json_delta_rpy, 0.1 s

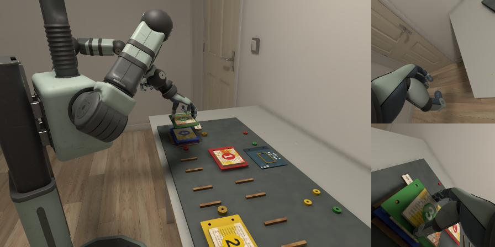R 456 -22 109, 1 -4 -100, 92 -39 2, 75, tips 13 -6 104, 20 81 105, 6 82 105, -8 36 47. L 502 372 135, 0 0 -100, -99 -17 0, 17, tips 14 -19 90, 14 -60 91, 6 -36 63, -8 -34 56. Base. Camera -79 -769 469, 54 74 -39, 80 -60 -2

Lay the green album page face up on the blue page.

{"right": {"position": {"x": 0.8, "y": 0.1, "z": -0.6}, "grip": 0.75}, "left": {"grip": 0.22}}
